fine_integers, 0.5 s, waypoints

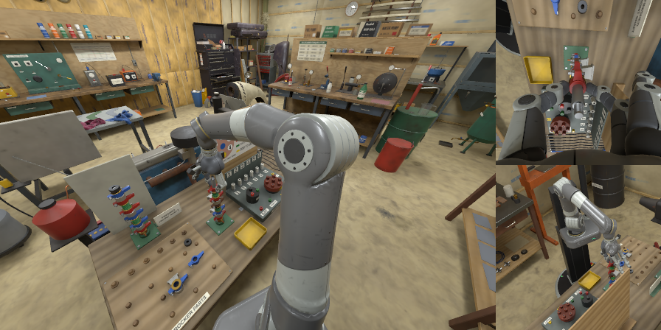R 563 40 262, 3 2 -100, 92 39 4, 27, tips 0 -28 176, 30 107 171, 0 23 178, -30 105 172. Camera 20 121 769, 73 -33 -60, -41 -91 0
56265,4027,26173,17229,26040,529,2712,0,-2776,17572,3034,10662,17122,0,2266,17786,-3034,10488,17220

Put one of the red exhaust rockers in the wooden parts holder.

56270,4040,32297,17235,26034,529,1212,0,-1999,17373,3034,10897,16981,0,1268,17417,-3034,10889,16957
